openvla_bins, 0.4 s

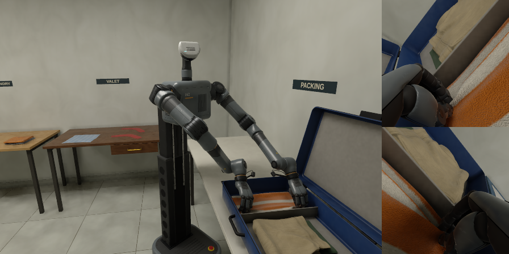R 274 418 1101, -12 98 12, 19 15 -97, 0, tips 16 43 122, 24 57 125, 6 58 126, -13 49 121. L 560 413 1140, 19 97 18, -4 -17 98, 0, tips 19 -46 121, 25 -60 125, 6 -58 126, -13 -51 121. Base. Camera 723, -2 -97 -25

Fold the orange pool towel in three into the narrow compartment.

128 130 129 128 128 128 0 128 128 128 128 128 128 128 128 128 128 128 128 128 128 128 128 128 128 0 128 128 128 128 128 128 128 128 128 128 128 128 128 128 128
